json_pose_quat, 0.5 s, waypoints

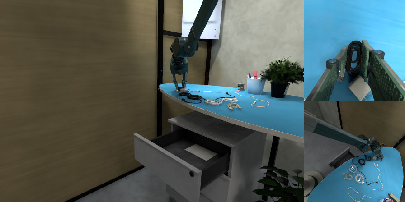R 1162 298 772, 55 -10 -83, 9 -98 18, 33. Camera -111 368 998, 96 10 -26, 10 -99 0
{"arm": {"position": [1.162, 0.298, 0.772], "rotation": [0.073, 0.954, 0.068, 0.284], "gripper": 0.033}}

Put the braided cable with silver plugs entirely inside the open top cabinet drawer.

{"arm": {"position": [1.163, 0.300, 0.815], "rotation": [0.068, 0.953, 0.066, 0.287], "gripper": 0.030}}
